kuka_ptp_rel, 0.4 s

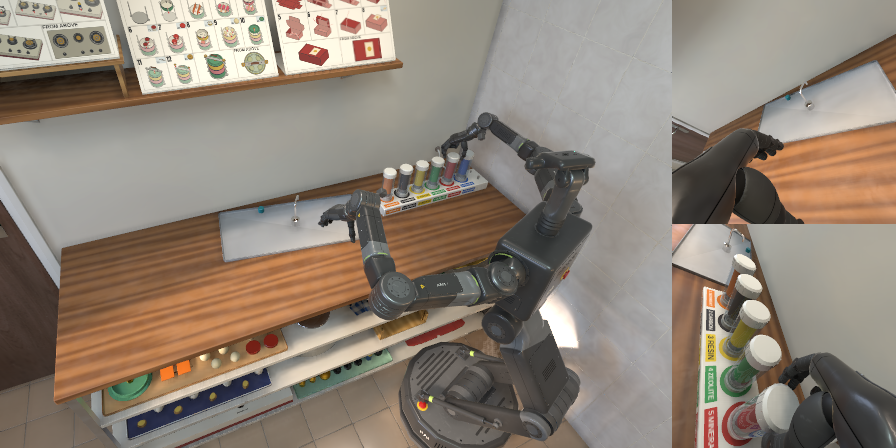R joints 89 56 -77 46 106 -69 -43, 595 -491 1016, 0 0 -100, 87 50 0, 62, tips 15 8 124, 24 85 126, 6 86 125, -10 40 66, -22 39 59. L joints 117 66 -101 103 80 -71 39, 511 338 1109, 0 0 -100, -100 0 0, 96, tips 15 12 123, 21 -106 124, 4 -106 125, -13 -107 122, -28 -104 102. Torso joints 307. Base. Camera -182 1077 2064, 51 -53 -68, -69 -72 4

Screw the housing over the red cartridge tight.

R: PTP_REL {A1 0.58, A2 -4.26, A3 1.94, A4 -9.44, A5 2.05, A6 -6.47, A7 -12.73}
R: GRIP(62.4)
L: PTP_REL {A1 0.10, A2 0.11, A3 0.03, A4 0.24, A5 -0.04, A6 -0.10, A7 0.11}
